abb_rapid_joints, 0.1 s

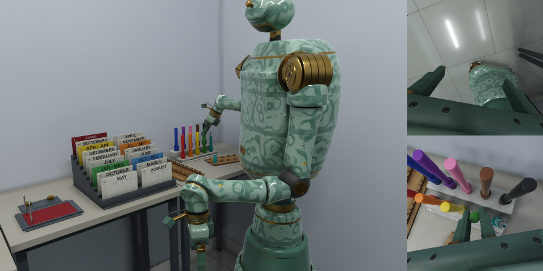R joints -40 30 62 101 81 -79 9, 165 -676 933, 44 -25 -87, -49 -87 0, 17. L joints 2 -1 2 98 39 -118 38, 354 249 774, 0 0 -100, 0 -100 0, 110. Torso joints 413. Base. Camera 474 1032 1321, -17 -96 -23, -98 18 -1
T_ROB_R: MoveAbsJ [-40.2,29.7,62.1,100.9,80.8,-79.0,9.2], vmax, fine, tool0;
T_ROB_R: g_MoveTo 16.9;
T_ROB_L: MoveAbsJ [2.4,-0.8,1.8,97.6,39.3,-118.5,38.1], vmax, fine, tool0;
T_ROB_L: g_MoveTo 110.0;
Set_torso [413.1];
Set_base [0.0,0.0,0.0];

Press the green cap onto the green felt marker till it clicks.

T_ROB_R: MoveAbsJ [-40.6,29.5,62.4,101.3,81.5,-79.2,9.3], vmax, fine, tool0;
T_ROB_R: g_MoveTo 0.0;
T_ROB_L: MoveAbsJ [2.4,-0.9,1.9,97.9,39.3,-118.8,38.2], vmax, fine, tool0;
